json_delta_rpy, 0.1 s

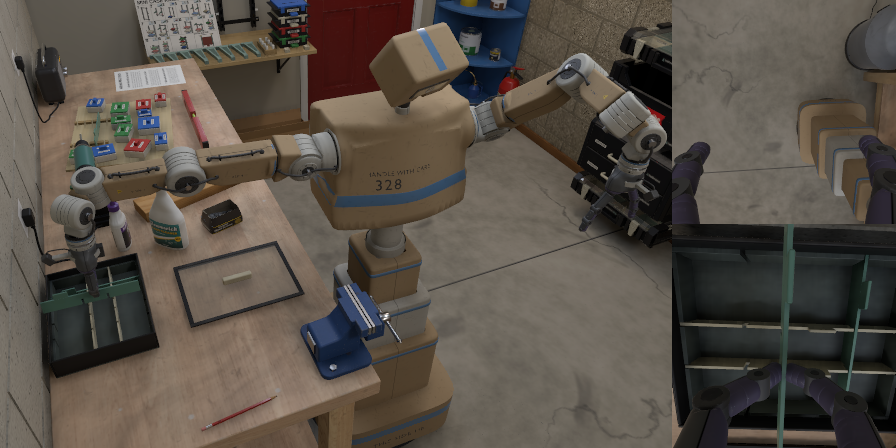R 87 -831 989, 0 -5 -100, -100 -3 0, 0, tips 0 -8 145, 0 6 146. L 440 356 1148, 0 0 -100, 0 -100 0, 126, tips 0 75 146, 0 -74 147. Base. Camera 1158 -657 1965, -72 30 -63, 37 93 2

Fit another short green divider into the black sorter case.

{"right": {"position": {"x": -0.1, "y": 0.4, "z": -0.9}}}
